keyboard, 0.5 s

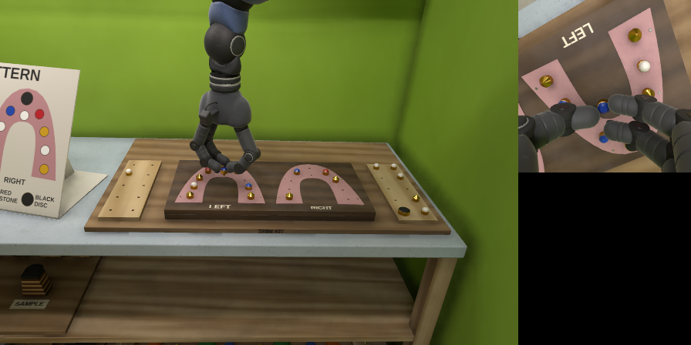R -58 409 785, 0 100 1, -88 0 47, 6, tips 0 -17 159, 15 13 161, -15 10 159. Base. Camera 484, 2 47 88, 100 -4 0

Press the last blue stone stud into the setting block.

> d110 f2 s8 x6
